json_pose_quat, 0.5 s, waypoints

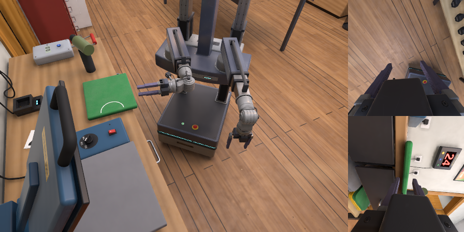R 530 -172 861, 52 -86 0, 0 0 100, 36. L 518 340 623, 0 0 -100, 34 -94 0, 80. Camera 1193 249 1596, -60 -22 -77, -35 94 -1
{"right": {"position": [0.530, -0.172, 0.861], "rotation": [0.682, 0.681, 0.190, 0.189], "gripper": 0.036}, "left": {"position": [0.518, 0.340, 0.623], "rotation": [0.001, 0.985, 0.172, 0.000], "gripper": 0.080}}

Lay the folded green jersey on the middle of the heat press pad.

{"right": {"position": [0.553, -0.215, 0.861], "gripper": 0.044}, "left": {"position": [0.518, 0.340, 0.622]}}
